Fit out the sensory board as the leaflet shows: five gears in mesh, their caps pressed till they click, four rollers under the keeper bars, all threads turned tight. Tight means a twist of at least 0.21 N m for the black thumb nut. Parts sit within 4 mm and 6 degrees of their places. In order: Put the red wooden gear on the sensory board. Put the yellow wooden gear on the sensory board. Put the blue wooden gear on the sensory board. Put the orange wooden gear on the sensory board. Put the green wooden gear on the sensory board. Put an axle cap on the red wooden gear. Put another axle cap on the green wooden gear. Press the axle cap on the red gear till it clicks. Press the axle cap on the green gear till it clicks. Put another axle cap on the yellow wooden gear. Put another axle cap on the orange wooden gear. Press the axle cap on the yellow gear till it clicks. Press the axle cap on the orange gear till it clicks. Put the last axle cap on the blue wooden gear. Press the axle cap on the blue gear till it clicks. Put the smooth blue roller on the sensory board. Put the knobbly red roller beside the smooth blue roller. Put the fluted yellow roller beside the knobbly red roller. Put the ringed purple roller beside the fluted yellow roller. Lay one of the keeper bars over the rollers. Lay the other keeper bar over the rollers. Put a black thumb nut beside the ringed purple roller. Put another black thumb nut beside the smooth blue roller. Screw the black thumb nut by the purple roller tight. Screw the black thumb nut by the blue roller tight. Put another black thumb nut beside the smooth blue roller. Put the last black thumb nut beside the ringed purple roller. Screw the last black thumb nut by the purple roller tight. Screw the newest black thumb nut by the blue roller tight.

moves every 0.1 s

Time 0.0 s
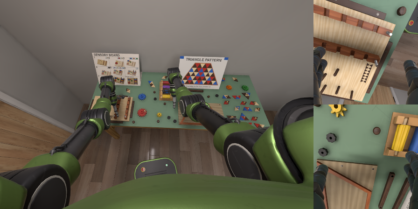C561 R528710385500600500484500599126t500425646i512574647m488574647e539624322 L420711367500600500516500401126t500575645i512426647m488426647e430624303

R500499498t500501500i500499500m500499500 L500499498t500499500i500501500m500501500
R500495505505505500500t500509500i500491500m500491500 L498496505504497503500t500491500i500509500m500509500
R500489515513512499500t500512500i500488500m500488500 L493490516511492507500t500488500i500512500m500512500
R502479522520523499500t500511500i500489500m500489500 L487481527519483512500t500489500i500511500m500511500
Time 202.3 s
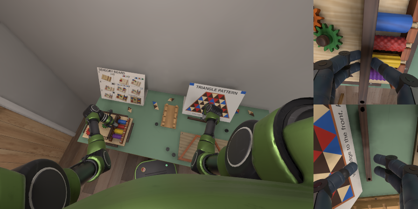C561 R592726355500600500476500403027t500477645i512521646m488521646e552651261 L410728333499600501598501478012t500515644i512486645m488486646e430648261

L499505499
L500506499
L501506499
L501504499
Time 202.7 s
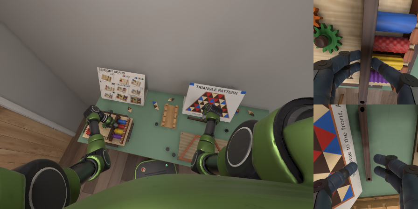C561 R592726355500600500476500403027t500477645i512521646m488521646e551651261 L410730334499600501598502478012t500515644i512486645m488486646e429648263

L500502499
hold
hold
hold
R500515499 L500504499
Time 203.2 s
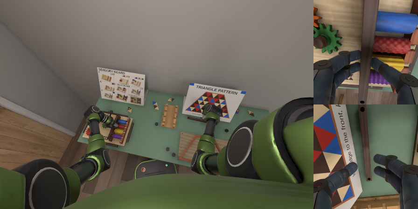C561 R592726355500600500476500403027t500477645i512521646m488521646e551651261 L410731334499600501598502478012t500515644i512486645m488486646e429648263

R500530499 L500508499
R499541499 L500512499
R500540499 L501511499
R500535499 L501509499
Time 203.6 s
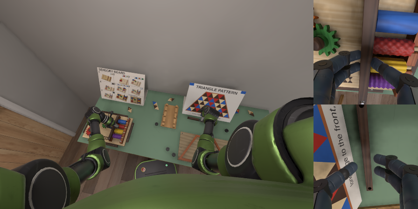C561 R592738355500600500476500403027t500477645i512521646m488521646e553651264 L410734334499600501598502478012t500515644i512486645m488486646e429647264

R500529499t500504500i500497500m500497500 L501506499
R500522498i500496500m500496500 L500503499
R500515498t500505500m500496500
R500508499t500505500i500496500m500496500
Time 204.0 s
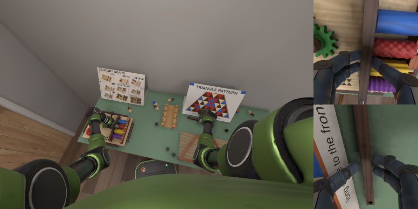C561 R592746354500600500476500403020t500481645i512518646m488518646e555650268 L410736333499600501598502478012t500515644i512486645m488486646e428647264

Rt500504500i500496500m500496500
Rt500503500i500496500m500496500
Rt500504498i500498499m500497499
R500495499t500512495i500492497m500491497
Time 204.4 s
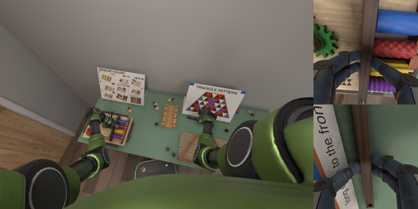C561 R592747355500600500476500403015t500484646i512516646m488516647e555650269 L410736334499600501598502478012t500515644i512486645m488486646e428647265

R500489499t500518491i500487495m500487494
R500478499t500516493i500488495
R500469499i500487496m500487495
R500464499i500487495m500486495
